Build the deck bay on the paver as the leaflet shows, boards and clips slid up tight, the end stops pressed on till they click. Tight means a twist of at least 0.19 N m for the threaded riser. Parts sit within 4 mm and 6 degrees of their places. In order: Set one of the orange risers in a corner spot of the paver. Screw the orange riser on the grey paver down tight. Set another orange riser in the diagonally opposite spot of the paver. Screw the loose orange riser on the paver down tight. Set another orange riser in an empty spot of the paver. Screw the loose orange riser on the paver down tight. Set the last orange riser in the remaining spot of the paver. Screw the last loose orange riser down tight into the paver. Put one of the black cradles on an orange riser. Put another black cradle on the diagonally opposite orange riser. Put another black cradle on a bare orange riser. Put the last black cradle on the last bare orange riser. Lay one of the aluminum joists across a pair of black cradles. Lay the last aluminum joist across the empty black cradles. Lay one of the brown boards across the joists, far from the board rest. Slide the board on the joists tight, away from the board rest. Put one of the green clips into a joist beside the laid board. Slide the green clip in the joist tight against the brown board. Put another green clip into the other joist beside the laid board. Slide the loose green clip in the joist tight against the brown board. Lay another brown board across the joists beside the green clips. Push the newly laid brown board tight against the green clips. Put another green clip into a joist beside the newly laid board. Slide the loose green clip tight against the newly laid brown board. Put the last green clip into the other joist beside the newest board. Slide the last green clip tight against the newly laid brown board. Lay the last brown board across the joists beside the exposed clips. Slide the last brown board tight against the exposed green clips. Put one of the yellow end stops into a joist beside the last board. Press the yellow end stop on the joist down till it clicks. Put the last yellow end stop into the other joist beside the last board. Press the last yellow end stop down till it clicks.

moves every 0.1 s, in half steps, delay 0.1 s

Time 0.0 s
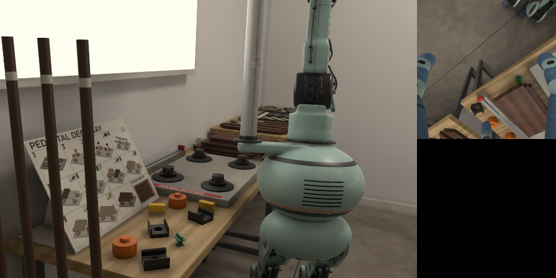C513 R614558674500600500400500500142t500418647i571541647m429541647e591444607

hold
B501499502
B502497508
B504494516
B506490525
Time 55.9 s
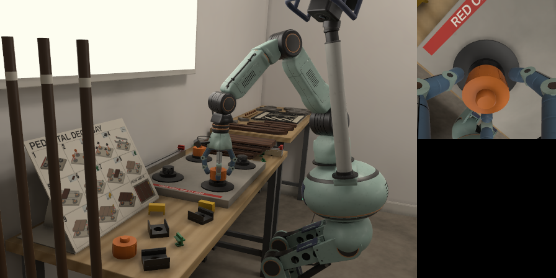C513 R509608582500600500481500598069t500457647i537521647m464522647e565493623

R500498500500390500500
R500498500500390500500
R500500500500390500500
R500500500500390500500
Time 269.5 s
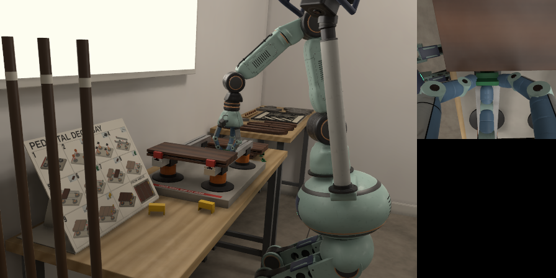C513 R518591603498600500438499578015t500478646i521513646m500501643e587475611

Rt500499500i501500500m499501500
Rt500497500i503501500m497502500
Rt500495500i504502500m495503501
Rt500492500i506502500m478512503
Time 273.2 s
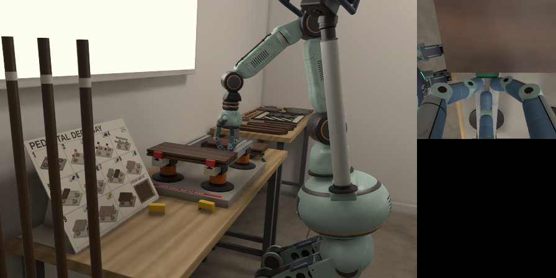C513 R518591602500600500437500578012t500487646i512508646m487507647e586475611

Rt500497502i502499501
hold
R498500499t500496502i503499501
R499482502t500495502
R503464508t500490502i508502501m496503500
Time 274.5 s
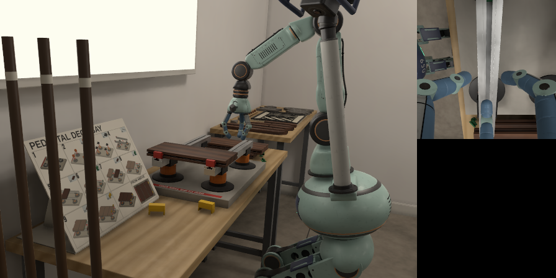C513 R530582632498600496437502577047t500468646i527516647m473516647e600473607

R549504616498498499500
R548506616
R548506616500500500500
R549504616500500500500
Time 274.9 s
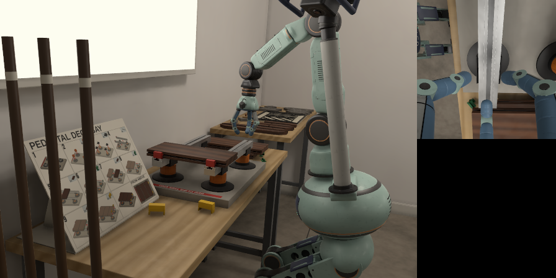C513 R541583657498600494436504577047t500468646i527516647m473516647e593473608

R548504616500498500500
R549506616498498499500
R548506616498498499500
R549506616500498500500
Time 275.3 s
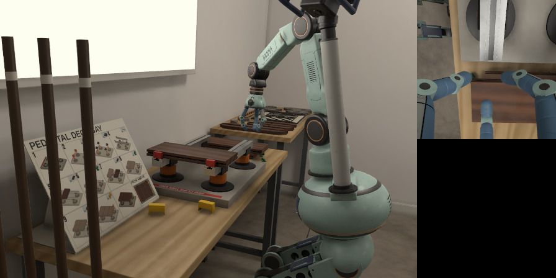C513 R552584683497600491435505576047t500468646i527516647m473516647e585476621

R549506614500500500500
R549506616497500501500
R548510618497498501500
R549520614
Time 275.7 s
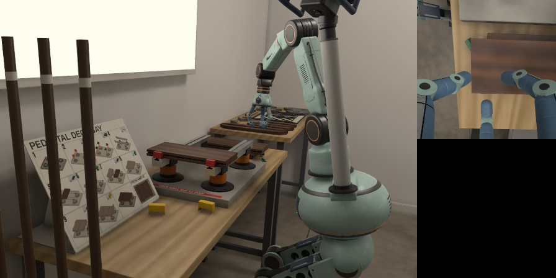C513 R562585708496599488434506575047t500468646i527516647m473516647e582483640

R543540602500498500500
R537562588498498499500
R525586560
R512598533
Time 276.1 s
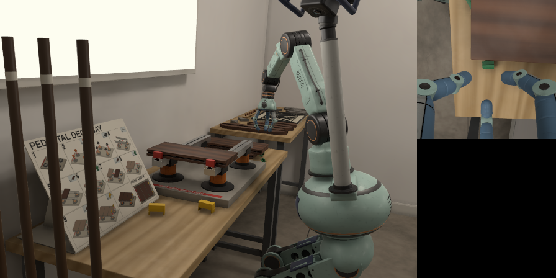C513 R571598727496599486434507574047t500468646i527516647m473516647e583494659

R503584511
R499560497
R497530496
R499510497
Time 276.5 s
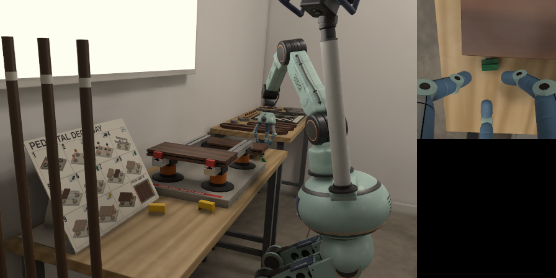C513 R571611728496599487433507574047t500468646i527516647m473516647e581499665

hold
hold
R494512499500496500500
R488526498499492502500
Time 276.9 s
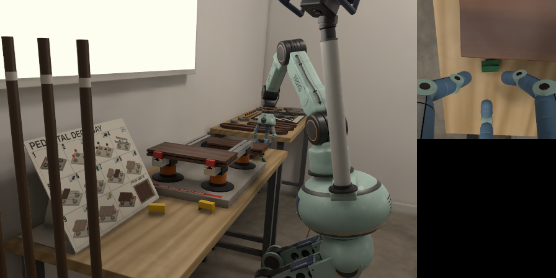C513 R570613727496599487433507574047t500468646i527516647m473516647e581499665

R488534498500494500500
R493534496500496500500
R496532495
R499528497
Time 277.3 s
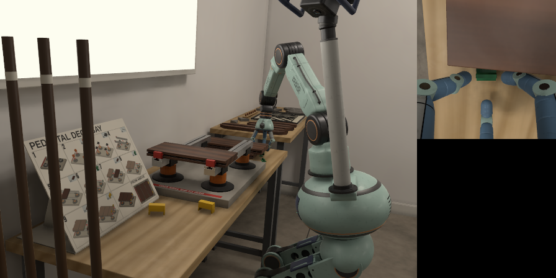C513 R569620727496599486430507571047t500468646i527516647m473516647e579503668

R501516498
hold
hold
Rt500504500i495497500m505497500
hold
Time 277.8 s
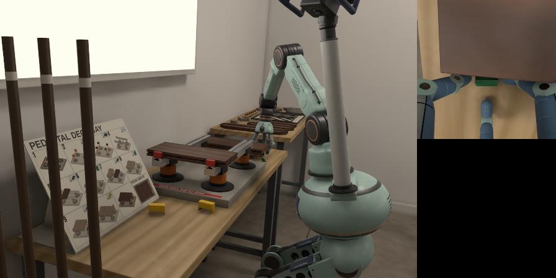C513 R569622726496599487430507571047t500468646i527516647m473516647e579503669

Rt500504500
Rt500504501i495497500m505497500
Rt500504500i495497500m505497500
Rt500505500
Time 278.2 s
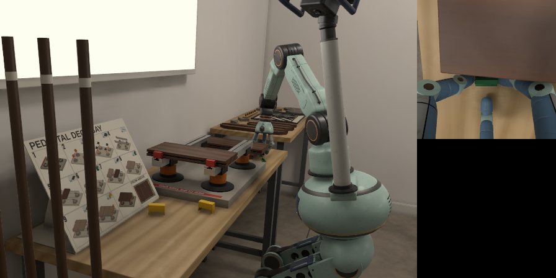C513 R569622726496599487430507571035t500473647i522512647m479512647e579503669

Rt500500499i500500499m505497500
Rm505497500
Rm505497500
Ri500499500m505497500
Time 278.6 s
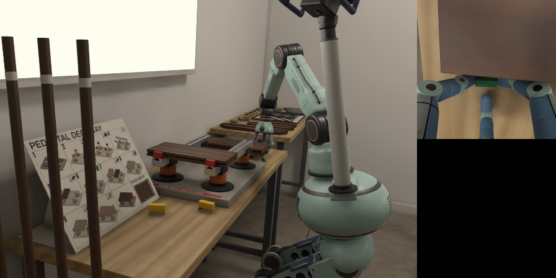C513 R569622726496599487430507571030t500473646i521513646m484509647e579503669

Rt500499500i501500500m505497499
Rm505497499
Rm505497500
hold
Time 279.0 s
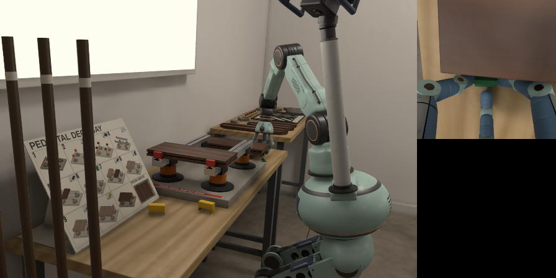C513 R569622726496599487430507571027t500473646i522513646m490506646e579503669

Rm504498500
Rm505497499
Rt500502500i496498499m504498498
Rt500504500i496498500m503498500
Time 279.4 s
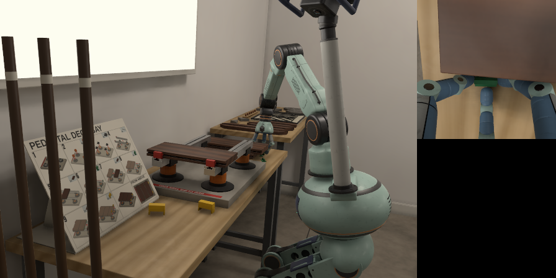C513 R569622726496599487430507571023t500473646i522513646m495503646e579503669

hold
Rt500501499i499499499m501499499
Rt500504498i495496497m506496495
Rt500507497i491494495m510494493
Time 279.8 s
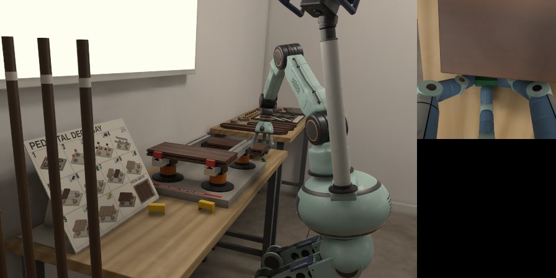C513 R569622726496599487430507571021t500474646i520512646m496503646e579503669

Rm509495494
Rm507496496
hold
hold
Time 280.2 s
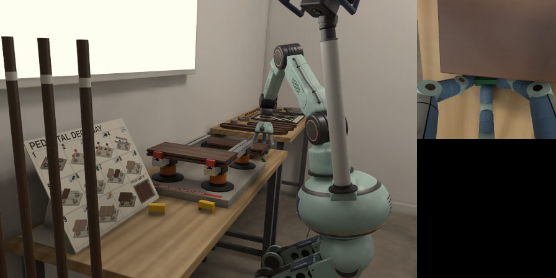C513 R569622726496599487430507571017t500474646i519512645m498501645e579503669

R500476504t500511496i488491494m510494493
R499446506t500513495i486490493m512493491
R491420504m512493491
R478408500501502498500t500513495i486488493m510494493
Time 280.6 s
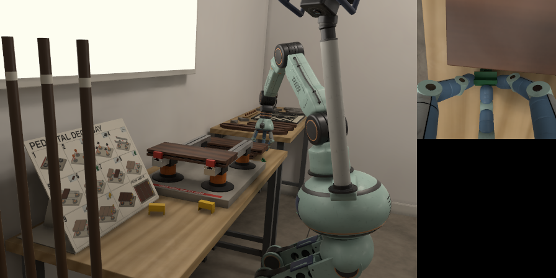C513 R568614727496599487430507571016t500476646i517512645m503499642e580499665

R455408490t500513495i490488494
R434418479503502499500i488490493
R416438467503504499500
R405458461503504499500
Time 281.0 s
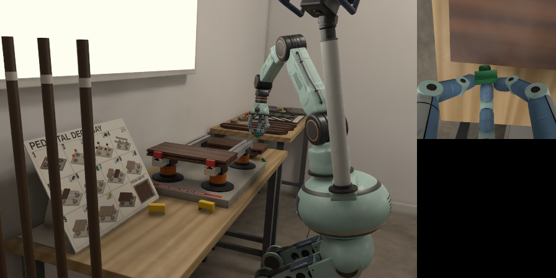C513 R557595724497599489432506573014t500477645i515512644m503499643e577493655

R398472458503504499500
R394482453503504499500
R398486453502504496500
R397486455503504499500
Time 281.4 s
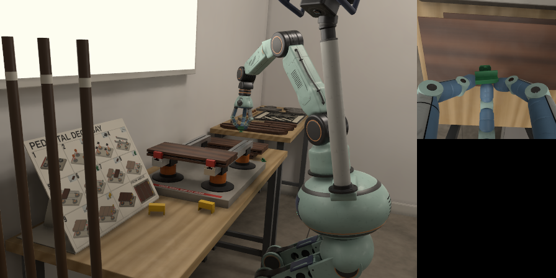C513 R535589714498600491434505575014t500477645i514512644m503499643e570492648

R397488455503504499500
R402490455503504499500
R421496465
R440500473502502501500
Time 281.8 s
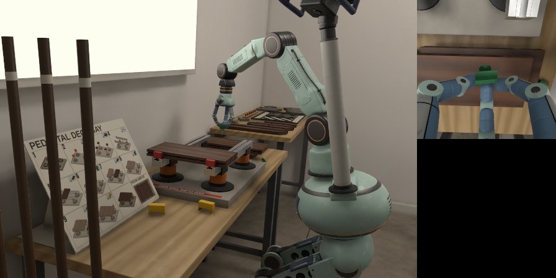C513 R513587705500600494436505577014t500477645i514512644m503499643e563494644

R450502478
R459506483502502501500
R474518489
R488524493500500500500
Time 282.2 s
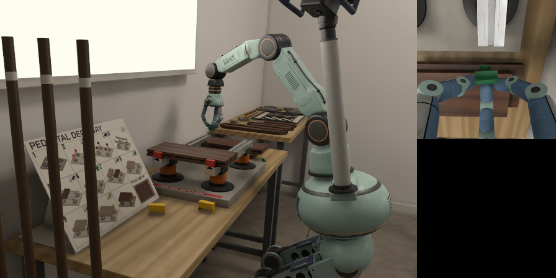C513 R503588700500600495437504578014t500477645i514512644m503499643e559496644

R495516497
hold
hold
hold
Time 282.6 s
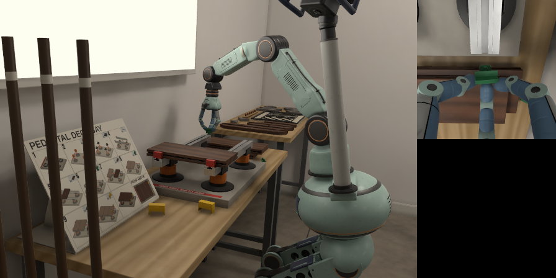C513 R501591699500600495437504578014t500477645i514512644m503499643e558497644

R499500493505502503500
R499500484509506505500
R500500479511506506500
R499502481511506506500
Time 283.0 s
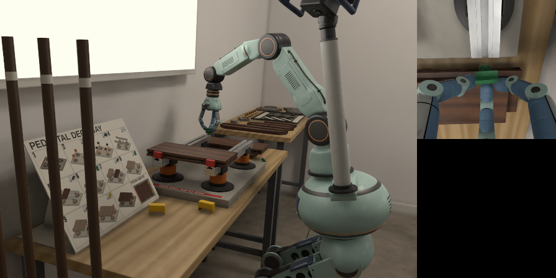C513 R501591697497600501440497580014t500477645i514512644m503499643e560493640

R496500486
R497500492503502499500
R498502495
R497502496
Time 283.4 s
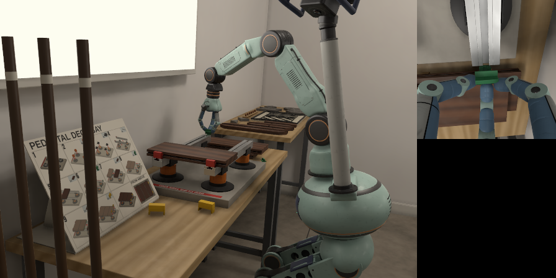C513 R501591695496600504441494581014t500477645i514512644m503499643e561492638

R499502497
R499504497
R498504495
hold
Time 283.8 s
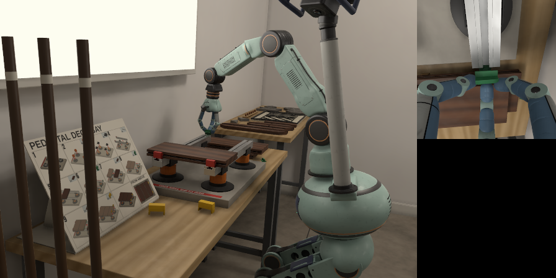C513 R500592694496600504441494581014t500477645i514512644m503499643e561492638

R499498497
R499496497
hold
hold
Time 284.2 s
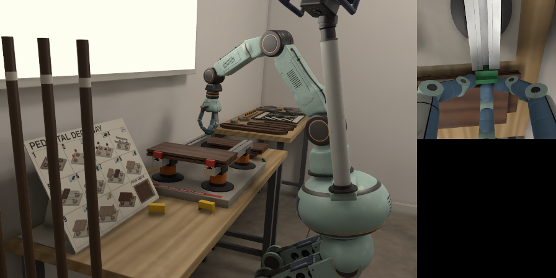C513 R500592694496600504441494581014t500477645i514512644m503499643e561492638

hold
R499500497496500503500
R498500495491500504500
R498502495486500506500
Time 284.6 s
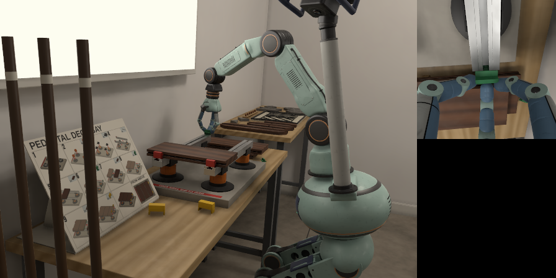C513 R500592693495600501441496581014t500477645i514513644m503499643e561492638

R497502494483500507500
R496502491485500508500
R495502488488500505500
hold
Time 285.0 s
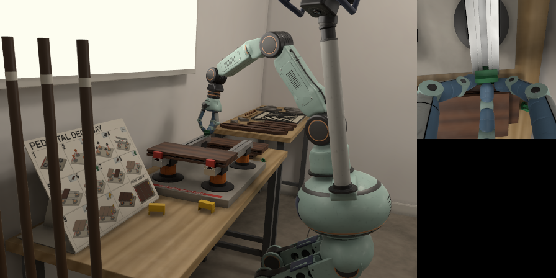C513 R499592691490599491442502581014t500477645i514513645m503499642e561493640

hold
hold
R489502474
R479502446497500501500
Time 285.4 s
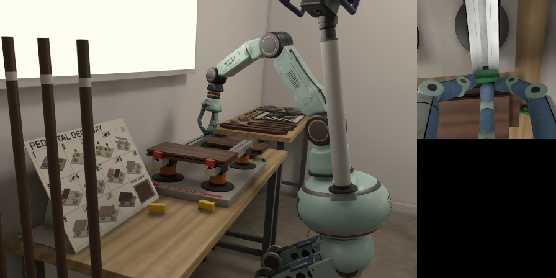C513 R498592689490599490442502581014t500477645i514513645m503499642e561493640

R471502426
R467502417
R465502412497500501500
R464504409
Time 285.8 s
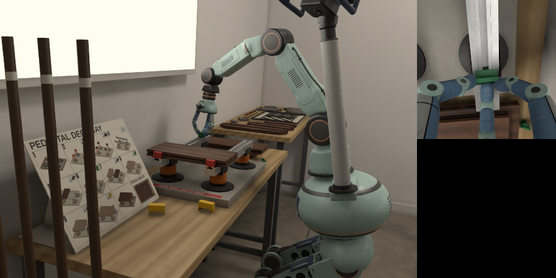C513 R492592672490599489441503581014t500477645i514513645m503499642e560490633

R464504409497500501500
R464502409496500500500
R464502409
R464504409497500501500
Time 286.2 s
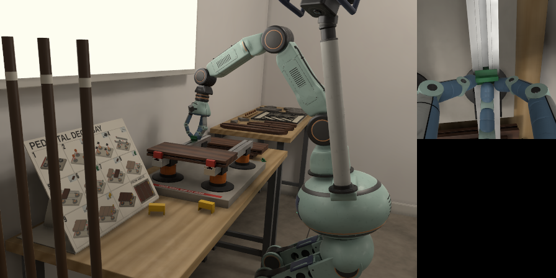C513 R484592653489599488442504581014t500477645i514513645m503499642e559488626

R466504410
R466502410497500501500
R465504412496500500500i488488493m510493492
R467504413496500500500
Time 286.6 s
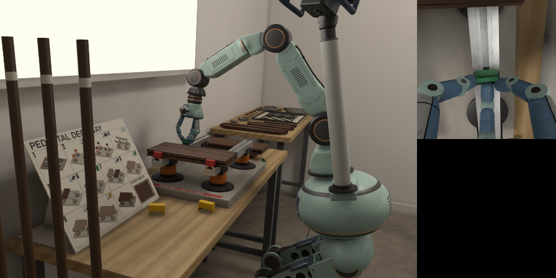C513 R477592635489598487442504581014t500477645i514513645m503500643e557488621

R472502424
R479504441497500501500
R488504467
hold
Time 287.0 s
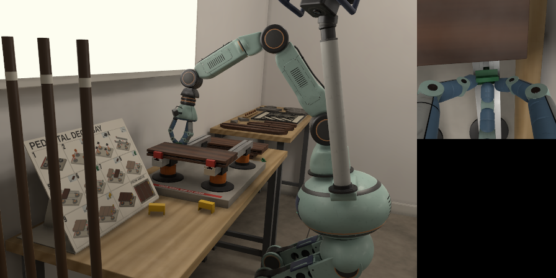C513 R472592623488598486442505581014t500478645i514513645m503500643e555489617

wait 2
Rt500510496i489490494m507494494
Rt500504499i496494498m494502500
Rt500498501i505499501m479510504
Rt500496501i509501502m474513504
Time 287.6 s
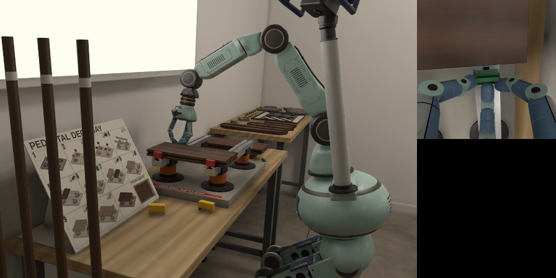C513 R472592622488598485442505581013t500477646i514514645m501501642e555489617

Rt500495501i510501502m477512504
Ri510501502m488507501
Rt500499500i509499501
Ri504498501
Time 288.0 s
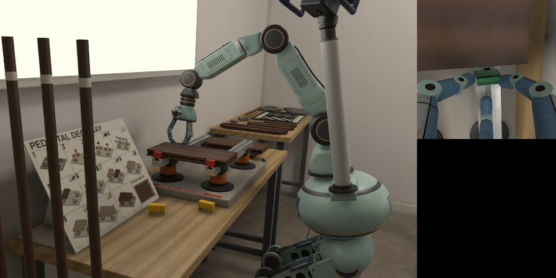C513 R472592622488598485442505581037t500472647i524515647m479512646e555489617

R501496503504498497500i500499500
R501490507514494491500i497499500m497502501
R500484509519494485500m499501501
R500484509520494483500
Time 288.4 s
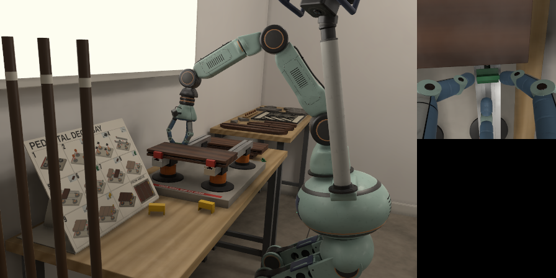C513 R473591623493599491440503580039t500473646i525514647m476514646e554490616

R499490506515496488500t500512500i490495500m510494500
R499496502507498495500i489494500m511494500
Rt500506500i494497500m506496500
Rt500511495i484491492m516491492
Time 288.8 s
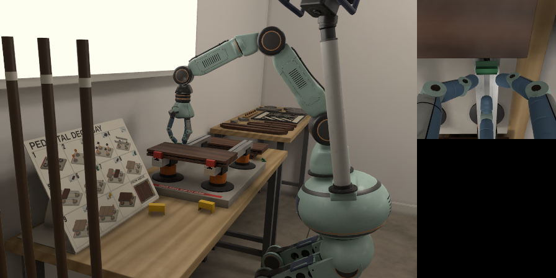C513 R473589625500600500438500578020t500483647i516509647m484510647e552491615

Rt500502500i497499500m503498500
Rt500512494i484491491m516491491
Rt500520488i476486481m524486481
Rt500497502i504502502m496502502
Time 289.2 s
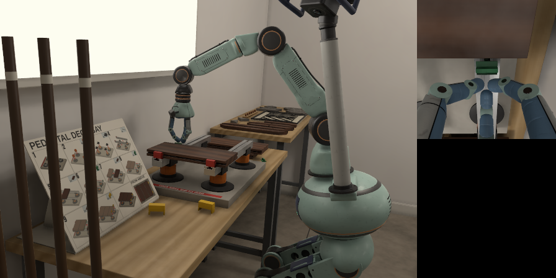C513 R473589625500600500438500578000t500491643i506503643m494503643e552491615

hold
Ri508505504m493505504
R501500498i505503502
R499500497i502501501
